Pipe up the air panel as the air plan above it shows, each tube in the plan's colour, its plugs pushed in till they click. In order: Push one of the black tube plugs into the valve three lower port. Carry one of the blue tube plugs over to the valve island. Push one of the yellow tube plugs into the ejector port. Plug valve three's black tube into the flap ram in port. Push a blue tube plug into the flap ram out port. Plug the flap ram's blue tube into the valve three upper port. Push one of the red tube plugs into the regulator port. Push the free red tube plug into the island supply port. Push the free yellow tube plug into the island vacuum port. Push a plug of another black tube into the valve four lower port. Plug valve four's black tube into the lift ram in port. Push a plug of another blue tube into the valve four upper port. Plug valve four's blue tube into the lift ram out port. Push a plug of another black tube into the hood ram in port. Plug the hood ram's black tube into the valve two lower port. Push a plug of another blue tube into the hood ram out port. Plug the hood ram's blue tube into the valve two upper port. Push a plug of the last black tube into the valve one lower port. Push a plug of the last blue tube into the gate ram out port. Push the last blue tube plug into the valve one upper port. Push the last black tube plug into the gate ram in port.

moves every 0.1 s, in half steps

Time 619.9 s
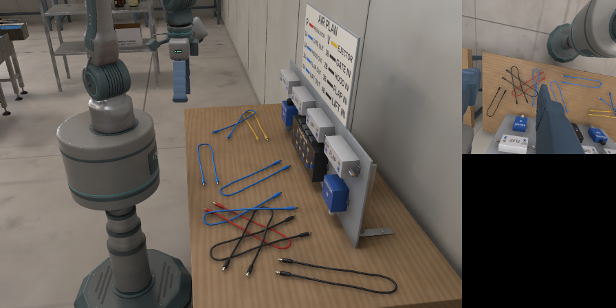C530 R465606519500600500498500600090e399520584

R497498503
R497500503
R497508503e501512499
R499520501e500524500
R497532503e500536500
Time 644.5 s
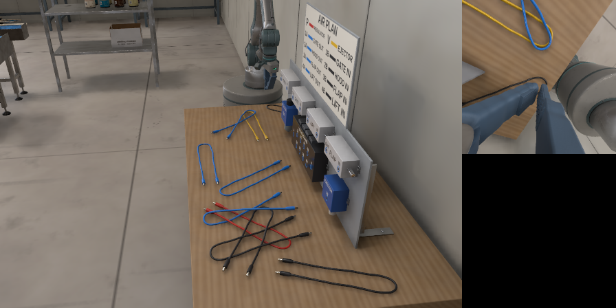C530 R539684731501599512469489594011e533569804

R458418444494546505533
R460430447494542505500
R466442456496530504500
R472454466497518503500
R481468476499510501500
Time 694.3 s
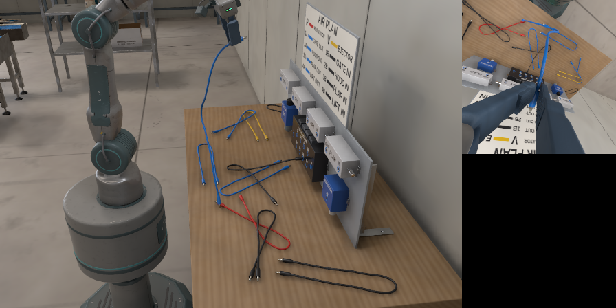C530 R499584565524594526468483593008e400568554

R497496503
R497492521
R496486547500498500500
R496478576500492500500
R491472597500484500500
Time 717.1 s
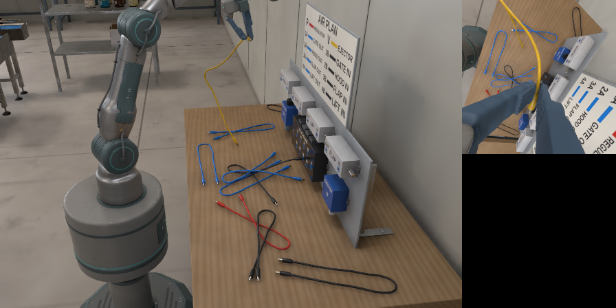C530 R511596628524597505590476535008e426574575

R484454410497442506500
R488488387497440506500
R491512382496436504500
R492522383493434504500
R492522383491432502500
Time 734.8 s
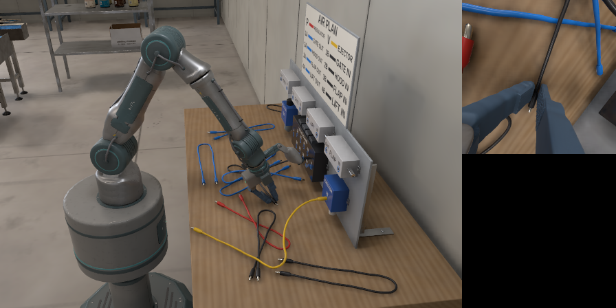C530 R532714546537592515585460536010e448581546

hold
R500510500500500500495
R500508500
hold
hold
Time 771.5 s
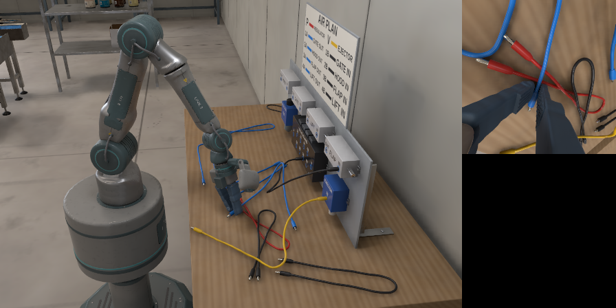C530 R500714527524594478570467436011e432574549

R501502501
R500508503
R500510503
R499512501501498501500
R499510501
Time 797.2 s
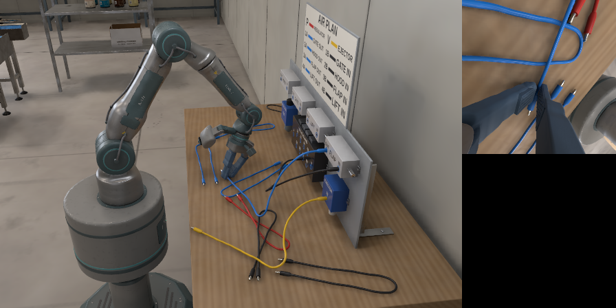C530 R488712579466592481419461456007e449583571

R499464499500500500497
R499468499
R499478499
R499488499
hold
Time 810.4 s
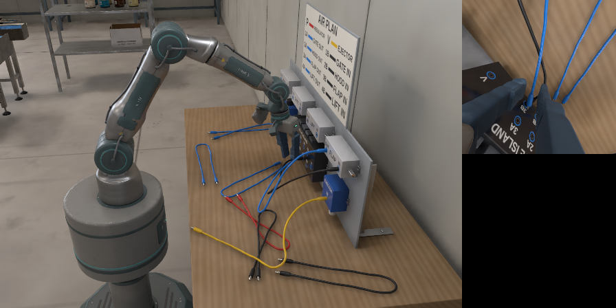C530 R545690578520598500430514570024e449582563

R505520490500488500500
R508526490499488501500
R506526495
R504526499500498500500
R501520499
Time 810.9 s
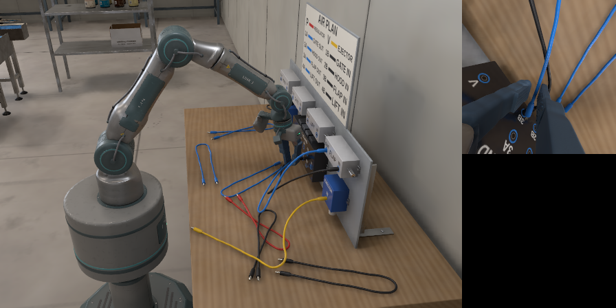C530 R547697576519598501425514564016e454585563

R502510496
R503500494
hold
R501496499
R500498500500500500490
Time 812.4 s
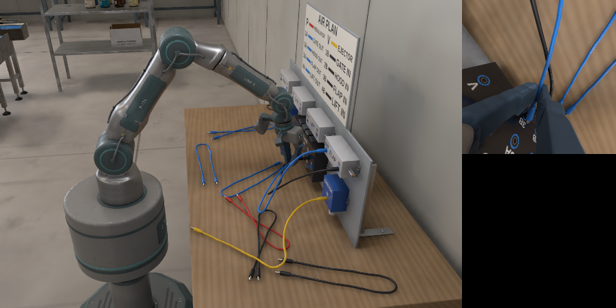C530 R548698575519598501425514565005e455586563

hold
hold
hold
R487488498499504499500
R476478500497512497500
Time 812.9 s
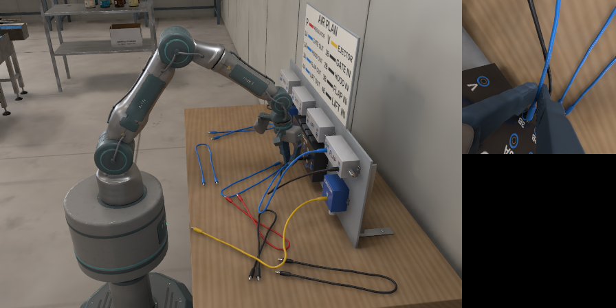C530 R547697575519598500427514566005e454585563

R476476506494524497500
R480482510492534497500
R484486515490540498500
R485484513489542499500
R488484514489540499500
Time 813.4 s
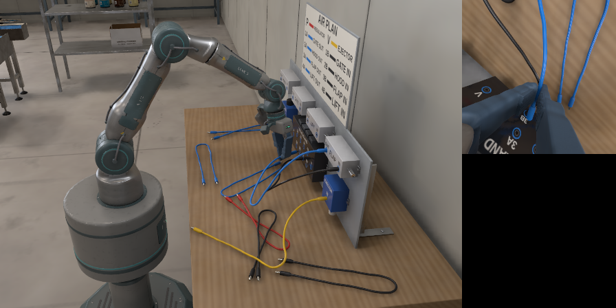C530 R542692578519597485453522585005e449583567

R489484515489540499500
R491484517489542499500
R492484515490540501500
R495484510493530501500
R498482504496520501500
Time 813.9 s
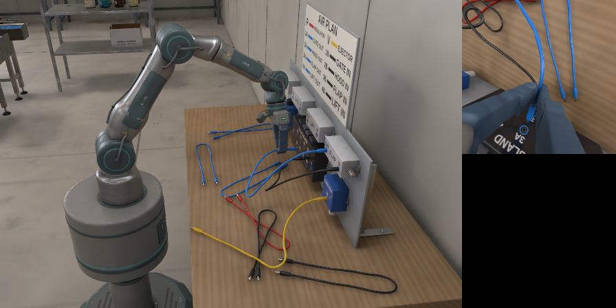C530 R541689582511595471483531594005e452585573

hold
hold
R497498497500500500500
hold
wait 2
R501496501
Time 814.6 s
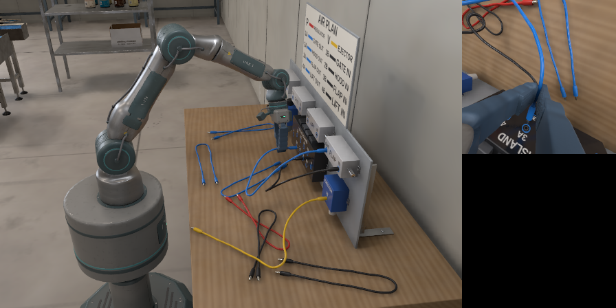C530 R541688582510595470485531594005e453586573

R504496502500502500500
R507496502
R507496502500502500500
R507496502500502500500
R506496500500502500500
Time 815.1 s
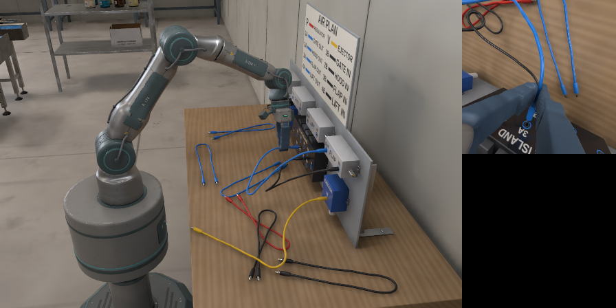C530 R543688583509595470487531594005e454587574

R504498499
R501500499
R501500499
R501500499
R501500499
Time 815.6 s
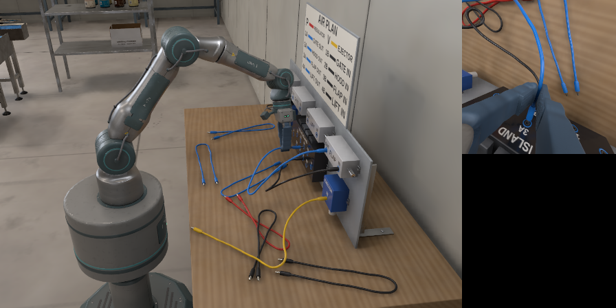C530 R544688583509595470487531594005e456588574

R501500499
R503500497
R503498497
R503498500
R503496500
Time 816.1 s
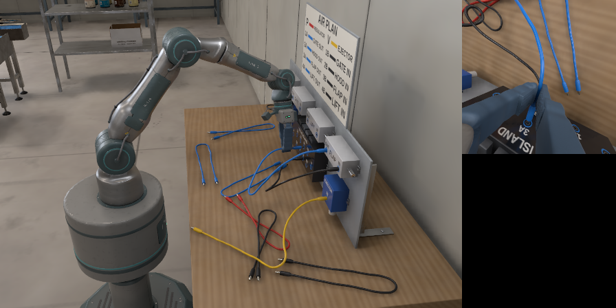C530 R545688583509595470487531594005e457589574

R499498499
hold
hold
R499496499
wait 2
R501496499
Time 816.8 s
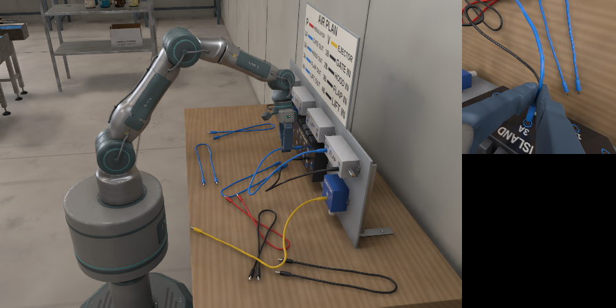C530 R545688583509595470487531594005e457589574

R504496499
R506498500
R506498500
hold
hold
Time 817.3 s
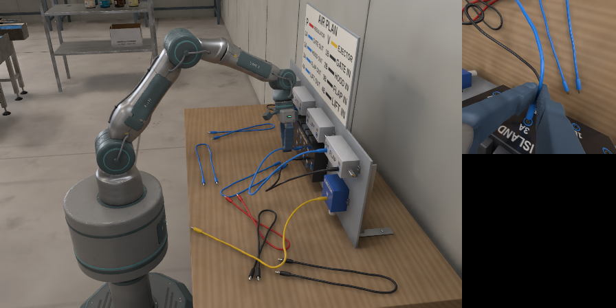C530 R546688583509595470487531594005e457589575

R504498499
hold
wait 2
R503496500
R506496500
R508496500
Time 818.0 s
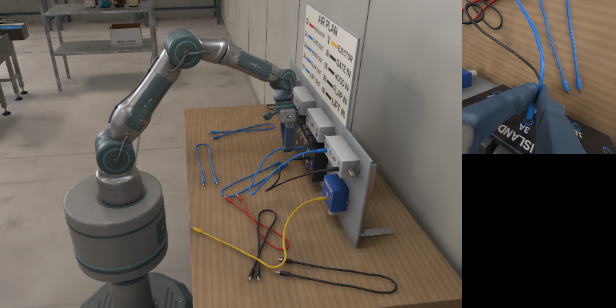C530 R546688584509595470487531594005e458590575

R510498499
hold
hold
hold
R499498499
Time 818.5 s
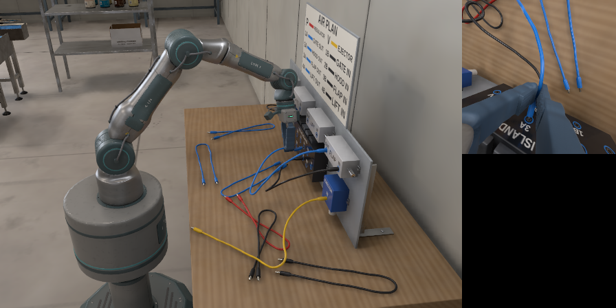C530 R547688584508595470487531594005e459590575

R492498500
R487498498
R483496496
R480496496
R478496496
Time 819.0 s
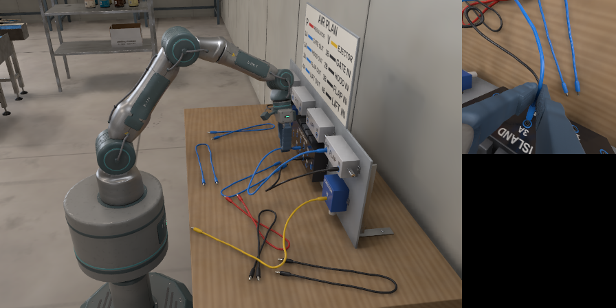C530 R543688583509595470487531594005e456588574

R479498497
R487496498
R493498498
hold
hold
hold
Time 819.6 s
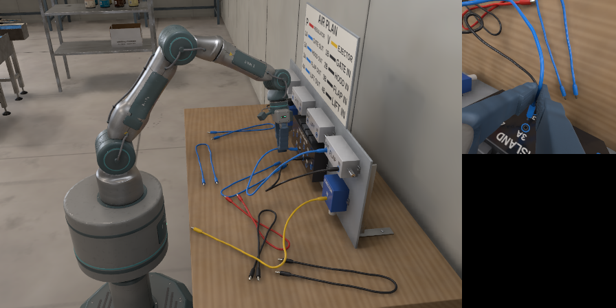C530 R541688583509595470487531594005e454587574

R500502494504488499500
R503506489507474499500
R504506483509468498500
R504504483509466498500
R504504483510464499500
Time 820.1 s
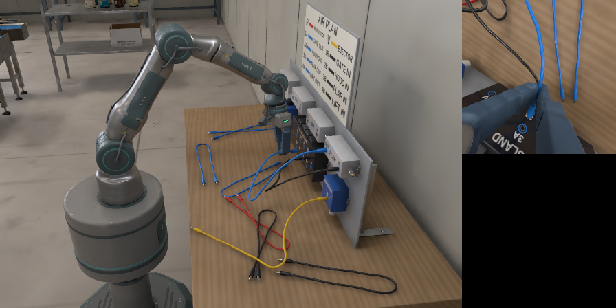C530 R542690580516596478467526591005e451584570

R507506483510462499500
R509506483510464499500
R511506485510464502500
R511506485510464502500
R512508486510464502500
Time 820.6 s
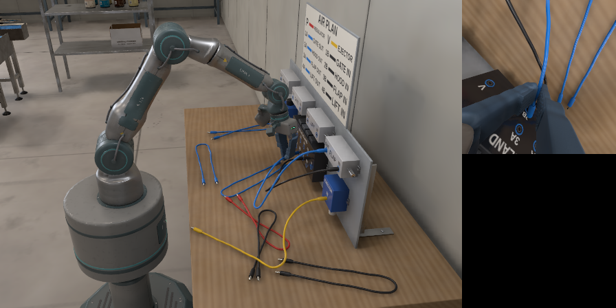C530 R545693576520598494437518576005e451583564

R510514491507470502500
R509518495504480502500
R506520497501490501500
R501516499
R497510500
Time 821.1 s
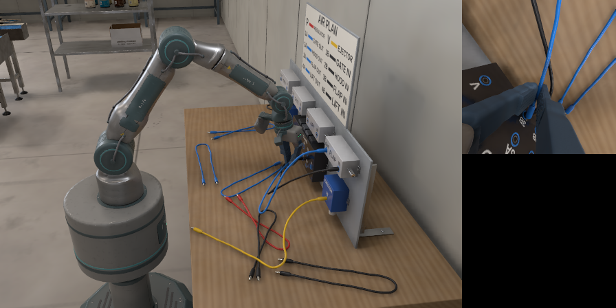C530 R548698575519598501425514565005e455585563

R497500500501500499511
R496496501
R496498501
R496498504
R496498504
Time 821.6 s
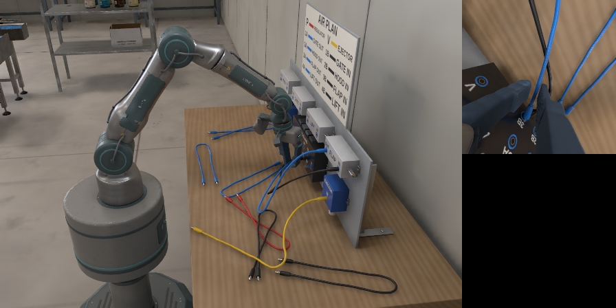C530 R547698576519598501425514565016e454585563

R496498501
hold
hold
hold
R500498500
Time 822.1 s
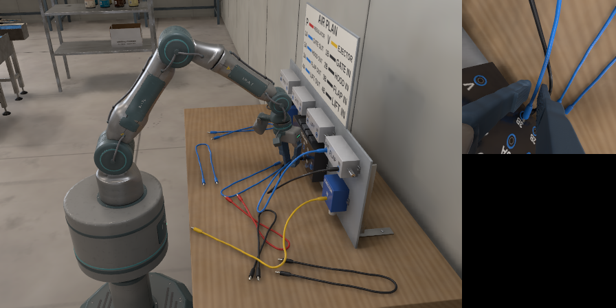C530 R547698576519598501425514565016e454585563

R503498503503502500500
R504498504
R505498506504500499500
R504498507504500499500
R503498506504502499500
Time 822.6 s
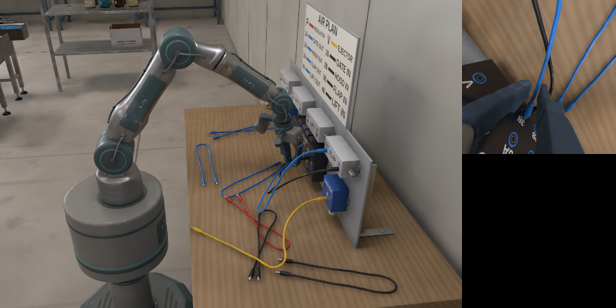C530 R548699577519598504426512566016e455586563

R504498504504502499500
R504500504
R501500504503500500500
R500498503
hold
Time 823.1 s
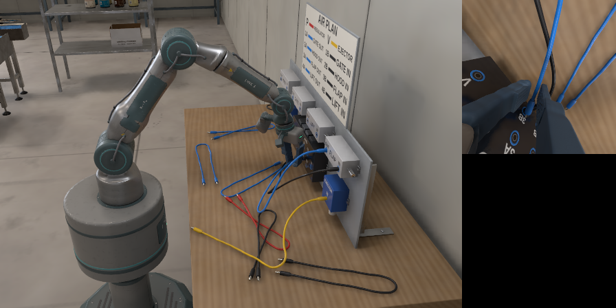C530 R550699578519598506426510567016e456586563

hold
R499498499
R500498497499502499484
hold
R499498501501500499500
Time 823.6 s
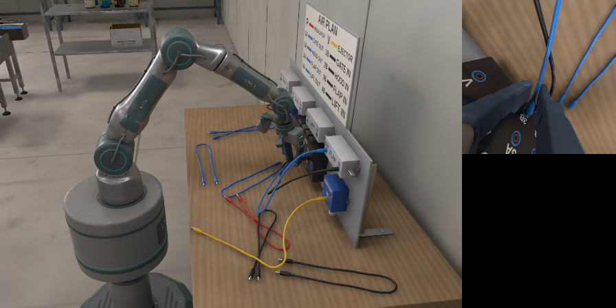C530 R550699578520598506427511567009e456586563

hold
R499498499500500500500
hold
hold
hold
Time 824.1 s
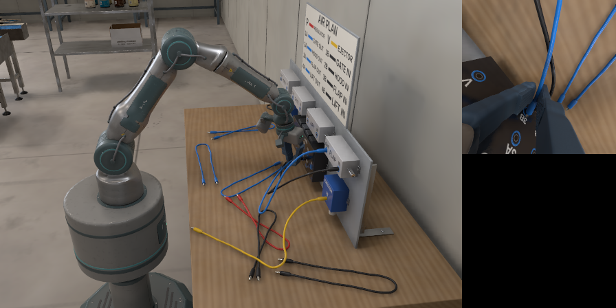C530 R550699578520598506427511567008e456586563

R489488499499504499500
R479478500497508497500
R477476504493520495500
R483482508492530494500
R488486508489536494500
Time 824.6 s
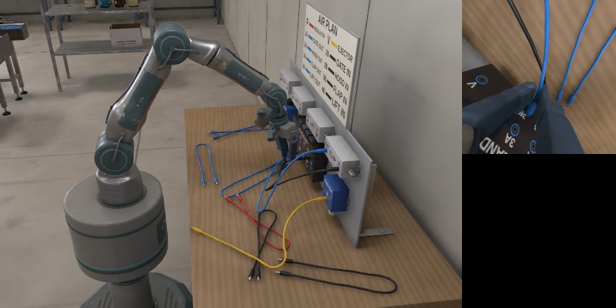C530 R546695579524597497440517578007e451583564

R490486509486536494500
R491486511486536494500
R492486510486536494500
R494486508488538495500
R495486510489536497500
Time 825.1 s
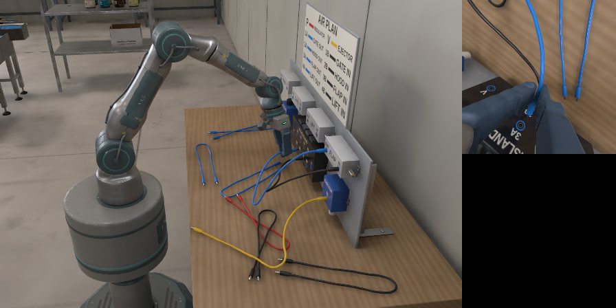C530 R544692582525594476471530591007e450583571

R495484507490526498500
R497482503494516500500
R497488500
R497494500500502500500
hold
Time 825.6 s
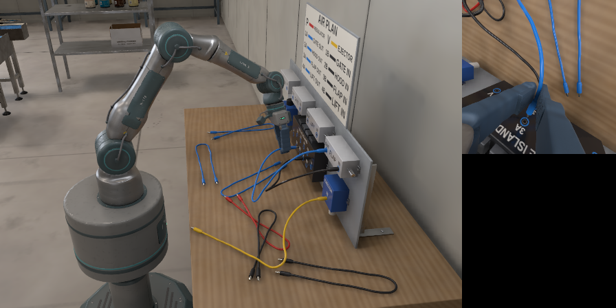C530 R544689583522593470481534592007e451584573

hold
hold
hold
R501498499
R506496497
R507496499
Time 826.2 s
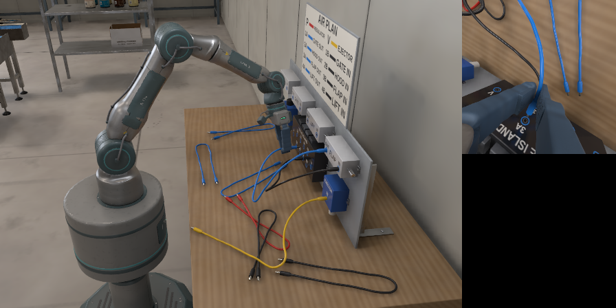C530 R545689583522593470481534592007e451585574

R507494499
R508494500
R508494500
R507496499
R503498497
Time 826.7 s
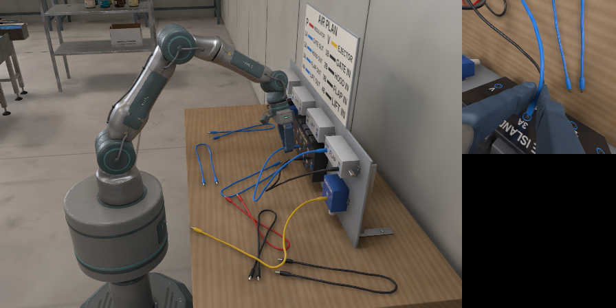C530 R547689583522593470481534592007e453586574

R503500497
R501500499
R501500499
R501500499
R503500497
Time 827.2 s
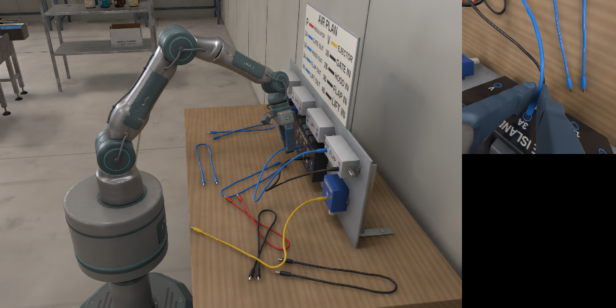C530 R548690583522593470481534592007e454587574

R503500497
R501500499
R501502499
R499498499
hold
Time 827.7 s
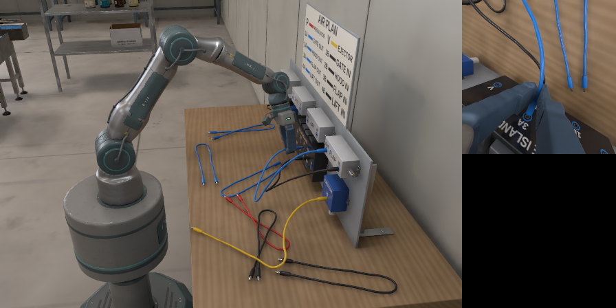C530 R549690583522593470481534592007e454587574

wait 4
R501496499
R504494499
R507494499
R508494500
hold
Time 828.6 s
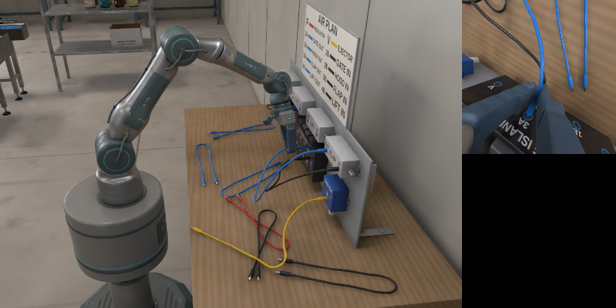C530 R550690583521593470481534592007e455588574

R506494500
hold
hold
R508496500
R511496501
R514498501
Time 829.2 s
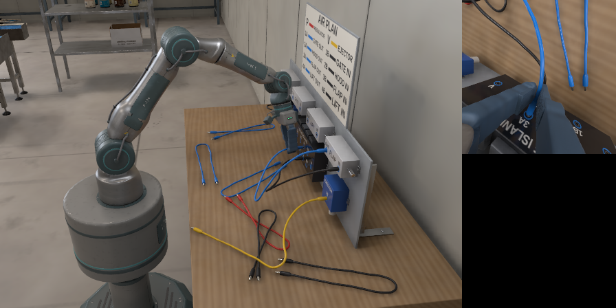C530 R550690584521593470481534592007e456588575

R517498501
R520498501
R520498501
R520498501
R520498501
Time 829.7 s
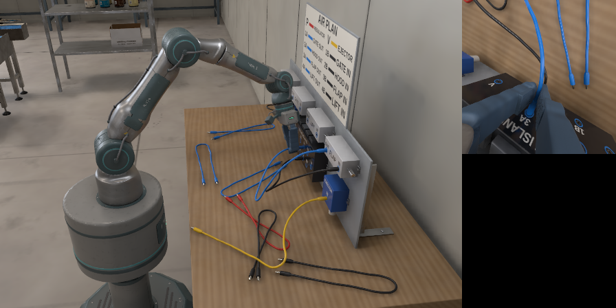C530 R551690584521593470481534592007e457589575

R523498501
R525498501
R528498501
hold
hold
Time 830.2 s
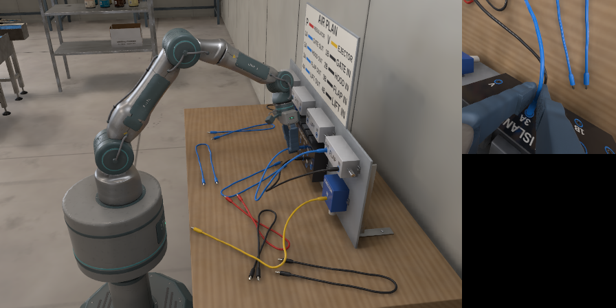C530 R551690584520593470481534592007e458590575

R514498501500500497513
R503498500500500500500
R497498500
R497496500
R489480502
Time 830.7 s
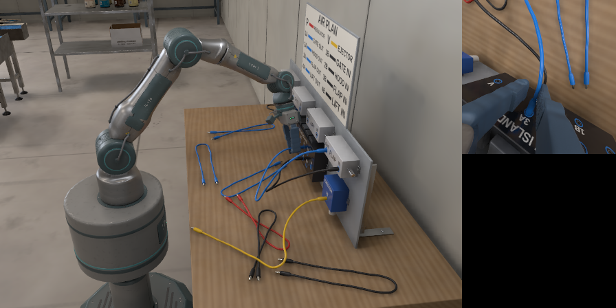C530 R552690584520593470481534592020e457589575

R483458508
R470432514
R458416513500496500524
R439412495506480503500
R425420473515462508500
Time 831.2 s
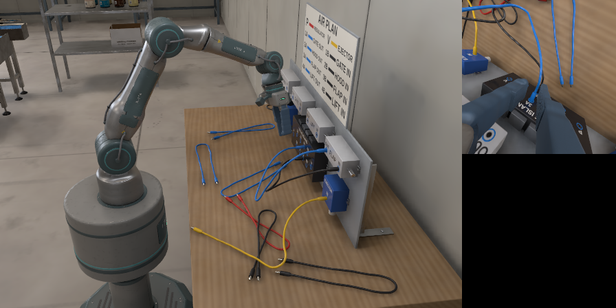C530 R540671585522594475471531590030e444580572

R420444450521444514500
R423472438520430519500
R427490431519424524500
R427494428517424525500
R423498427513424526500
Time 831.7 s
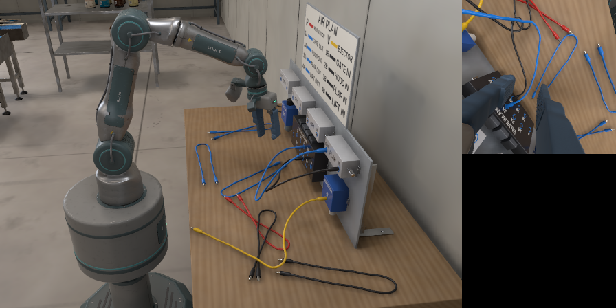C530 R520665568511599504417507555044e424571558

R422502425507424529500
R423510424503424530500
R426520424498424531500
R432538427494424532500
R437554433490422531500
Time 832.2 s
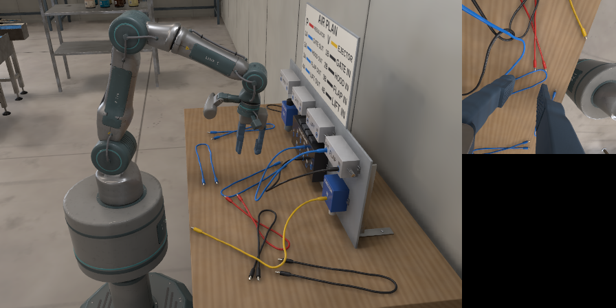C530 R501671549481598502403481487044e425571553

R449572444486422529500
R461584454483426526500
R476594470485442519500
R487594482489460512500
R493580493493480507500
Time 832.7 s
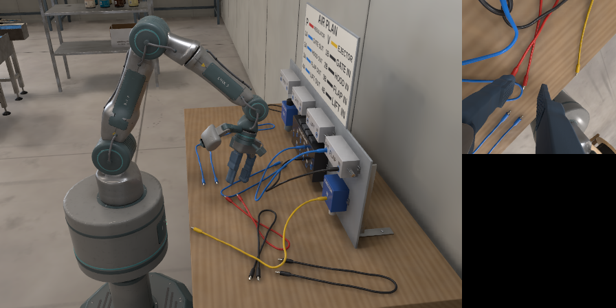C530 R494694540469592477427461444044e438576554

R497564497496494501500
R497544500
R497526500
R499512501
R499504501
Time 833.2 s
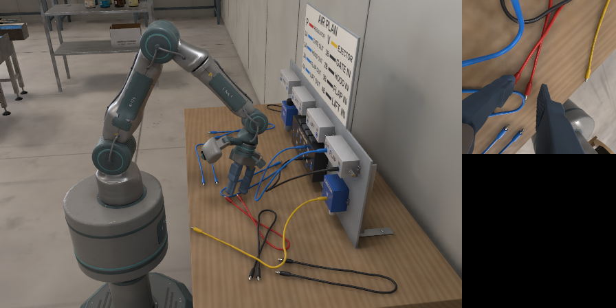C530 R494703540469592476427461444044e444579555

hold
hold
R499498499
hold
R497500500500500500467
R497508500
